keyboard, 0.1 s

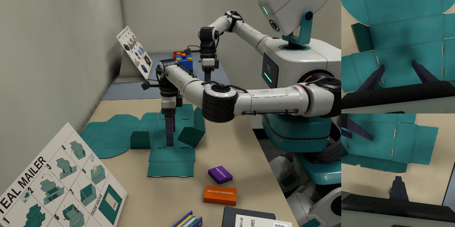R 133 479 1186, -3 98 -17, 6 18 98, 0. L -25 543 981, -1 100 0, 7 0 100, 99. Base. Camera 1358, -2 42 91, 100 5 0

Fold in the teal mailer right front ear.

R> a4 f19 s1
